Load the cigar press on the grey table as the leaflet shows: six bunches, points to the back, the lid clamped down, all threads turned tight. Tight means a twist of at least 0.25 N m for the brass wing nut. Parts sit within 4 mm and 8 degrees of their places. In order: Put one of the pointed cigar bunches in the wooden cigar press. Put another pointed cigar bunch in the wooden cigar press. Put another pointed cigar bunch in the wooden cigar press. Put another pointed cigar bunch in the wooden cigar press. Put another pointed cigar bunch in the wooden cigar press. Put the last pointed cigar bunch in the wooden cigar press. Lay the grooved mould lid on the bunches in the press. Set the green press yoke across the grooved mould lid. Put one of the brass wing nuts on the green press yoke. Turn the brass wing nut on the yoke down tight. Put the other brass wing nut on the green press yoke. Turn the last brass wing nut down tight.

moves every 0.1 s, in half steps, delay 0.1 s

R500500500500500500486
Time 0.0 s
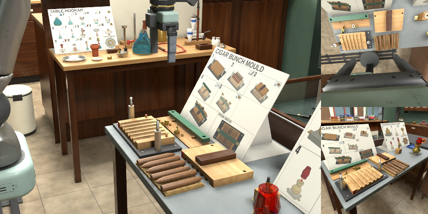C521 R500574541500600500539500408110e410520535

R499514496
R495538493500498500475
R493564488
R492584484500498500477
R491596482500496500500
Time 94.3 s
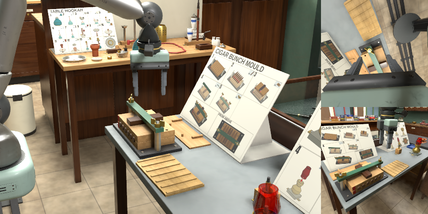C521 R491604548500600500400500490070e405519543

hold
R500500500
hold
hold
hold
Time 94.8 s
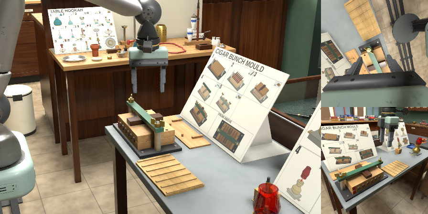C521 R490603548500600500400500490070e403518542

hold
hold
hold
hold
hold
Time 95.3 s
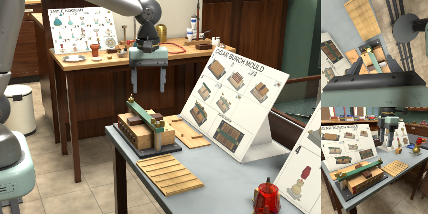C521 R490603548500600500400500490070e404518542

done
